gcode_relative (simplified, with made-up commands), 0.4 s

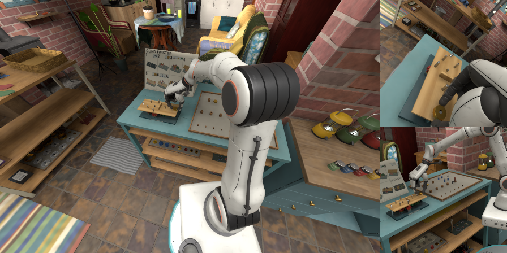R 618 183 95, 1 0 -100, 46 89 0, 17, tips 21 40 177, 23 94 179, 10 63 99, -14 59 88, -31 57 79. Base. Head -6 51. Camera 17 149 645, 62 -6 -78, -10 -100 0

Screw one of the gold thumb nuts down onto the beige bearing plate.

G91 G1 X0.0 Y0.0 Z0.0 A0.0 B0.0 C0.0 S2.1
M100 (thumb) -16.8 12.1 0.0
M100 (index) 15.4 -10.9 -0.1
